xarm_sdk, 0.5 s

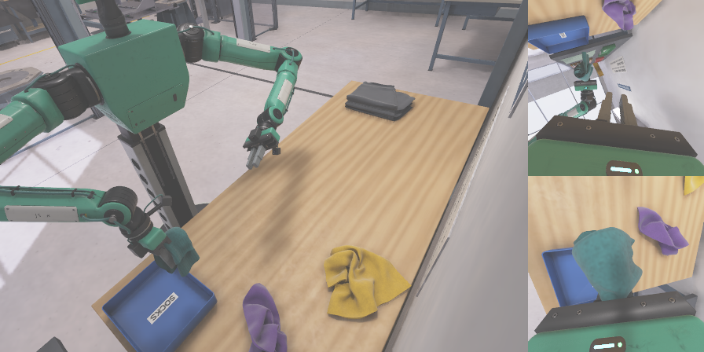R 571 -333 998, 29 9 -95, 95 13 30, 11. L 580 10 1098, 40 -91 -13, 82 30 49, 15. Base. Camera 1081 -445 1646, -53 52 -67, 76 64 -10
right.set_servo_cartesian([570.6, -333.5, 997.9, 162.5, -2.8, 98.6])
right.set_gripper_position(88)
left.set_servo_cartesian([579.9, 9.8, 1098.5, 105.3, 59.7, 37.4])
left.set_gripper_position(115)
base.move(0.0, 0.0, 0.0)

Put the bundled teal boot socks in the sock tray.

right.set_servo_cartesian([548.7, -396.3, 958.1, 145.6, -0.6, 93.6])
right.set_gripper_position(59)
left.set_servo_cartesian([579.9, 9.7, 1098.4, 105.2, 59.7, 37.3])
base.move(0.0, 0.1, 0.0)
